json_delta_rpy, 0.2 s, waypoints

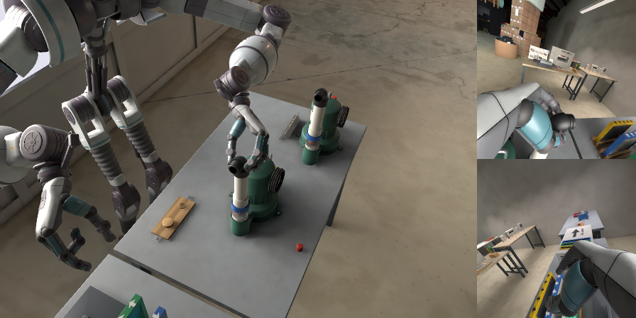R 661 -498 419, 74 21 -64, 26 -96 -1, 35, tips 21 20 153, 22 96 155, 9 55 93. L 672 -34 334, 19 -74 -64, -97 -23 -3, 33, tips 23 -32 153, 36 -85 155, 10 -86 154. Base. Camera 1171 -657 1125, -45 55 -70, 77 64 1

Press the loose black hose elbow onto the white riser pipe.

{"right": {"position": {"x": 2.9, "y": 0.2, "z": -0.6}, "rotation": {"roll": 0.0, "pitch": 0.1, "yaw": 0.0}, "grip": 0.30, "thumb": {"thumb_x": 0.2, "thumb_y": -0.2, "thumb_z": 0.0}, "middle": {"middle_x": 0.0, "middle_y": -0.6, "middle_z": -0.4}}, "left": {"position": {"x": 0.5, "y": -0.6, "z": -18.9}, "rotation": {"roll": 0.3, "pitch": 0.7, "yaw": 0.2}, "grip": 0.16, "thumb": {"thumb_x": 3.5, "thumb_y": -45.8, "thumb_z": -20.0}, "index": {"index_x": -4.4, "index_y": 26.4, "index_z": -8.3}, "middle": {"middle_x": -2.4, "middle_y": 23.1, "middle_z": -9.4}}, "base": {"forward": 0.2, "left": -0.3, "turn_left": 0.0}}
